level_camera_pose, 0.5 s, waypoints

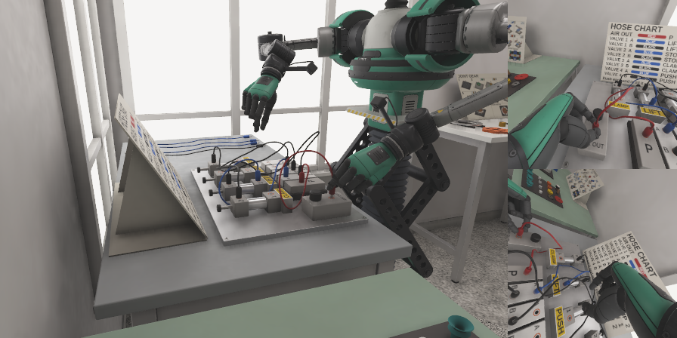R 17 180 919, -15 99 0, -42 -6 -91, 15, tips 15 26 124, 15 68 125, 6 44 74, -10 40 66, -21 39 59. L 188 280 741, -48 77 42, 68 3 73, 1, tips 15 -37 124, 15 -60 127, 7 -45 63, -10 -43 56, -22 -42 51. Base. Camera 365, 0 31 95, 100 0 0
R504545480485599500458494409015t500500500i500500500m500500500r500500500l500500500 L547570435452577542568503573001t500500500i500500500m500500500r500500500l500500500 B500500500

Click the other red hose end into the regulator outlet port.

L547570435452577542568503573000t501488496i502514496r500500499l501501500
